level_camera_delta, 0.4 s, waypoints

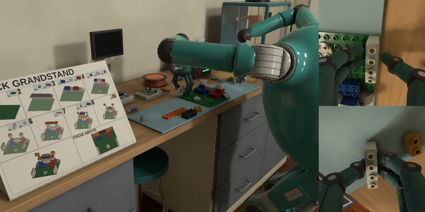R 436 462 1544, 0 100 0, -21 0 98, 1, tips 0 -10 146, 12 9 147, -12 8 147. L 111 457 1347, 6 100 -5, -71 8 70, 28, tips 0 23 145, 12 -22 147, -12 -21 147. Base. Camera 494, 0 37 93, 100 0 0

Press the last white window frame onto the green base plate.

R500500500500500500499t500511495i500492497m500490495 L500500500500500500501t500500501i500500500m500500500 B500500500
